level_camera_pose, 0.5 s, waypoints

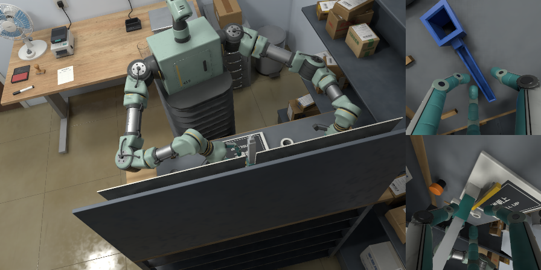R -15 1133 654, 61 78 9, -18 3 98, 49, tips 0 -38 147, 26 15 147, -26 15 147. L 400 1242 749, -8 100 -2, -21 0 98, 34, tips 0 44 146, 13 -8 147, -14 -8 147. Base. Camera 2137, -10 82 57, 99 12 0
R496783413561578509482503598049t500500500i500500500m500500500 L600810437492600498479500598034t500500500i500500500m500500500 B500500500

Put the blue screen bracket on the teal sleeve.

R462785395541591502481507598026t500511498i493496498m507496498 L600812437492600498479500598016t500490500i492504499m508504499
